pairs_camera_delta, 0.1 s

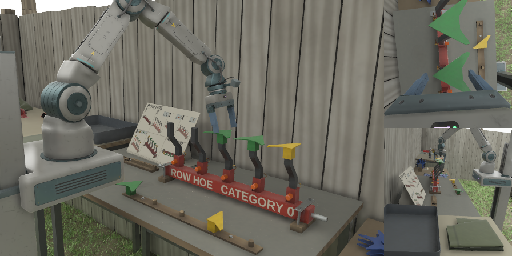R 120 -4 1232, 21 98 6, -64 18 -75, 100. Base. Camera 552, 2 -98 -22

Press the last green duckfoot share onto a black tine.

position x=-23 y=-33 z=+1 rotation rx=+0.0 ry=+0.0 rz=+0.1 | base forward=+0 left=+0 turn_left=+0.0
